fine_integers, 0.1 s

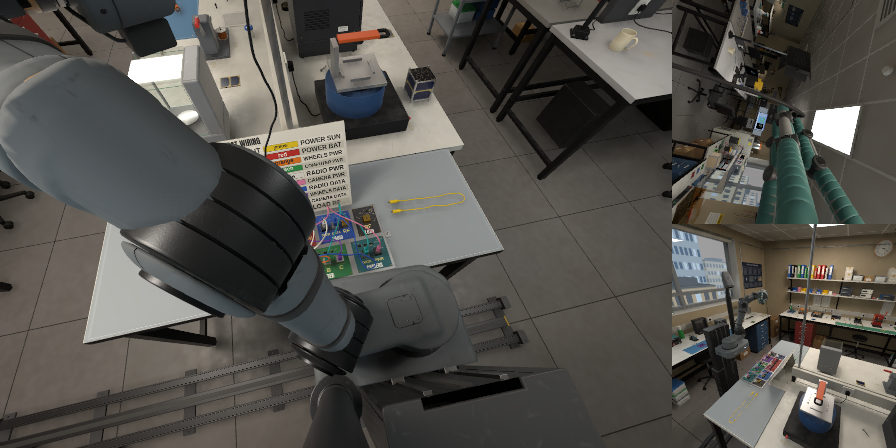R 378 139 1629, 55 -83 -7, 75 45 49, 15. Base. Camera 4 157 1708, 46 -8 -89, -17 -98 0
37770,13864,162907,11349,12065,-3614,1513,0,0,0

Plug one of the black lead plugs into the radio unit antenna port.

37657,13881,162941,11355,12049,-3613,1013,5,-402,0
